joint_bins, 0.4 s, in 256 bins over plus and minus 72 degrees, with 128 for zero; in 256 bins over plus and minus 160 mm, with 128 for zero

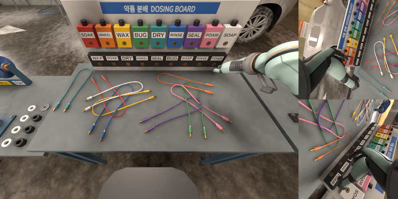R joints 35 73 -9 122 83 -80 -24, 533 -327 1021, 67 -43 -60, 34 90 -27, 41, tips 13 3 99, 13 74 98, 5 37 62. L joints 131 80 -74 100 138 -115 58, 467 240 1273, 3 29 -96, -91 41 10, 41, tips 13 -3 99, 13 -77 102, 5 -36 63. Torso joints 216. Base. Head 0 45. Camera 154 -1 1329, 59 0 -81, 0 -100 0

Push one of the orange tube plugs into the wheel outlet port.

150 109 102 118 102 93 180 91 128 134 123 128 122 124 128 128 128 108 137 138 148 109 145 91 98 128 123 123 128 132 122 128 128 128 127 128 128 128 128 128
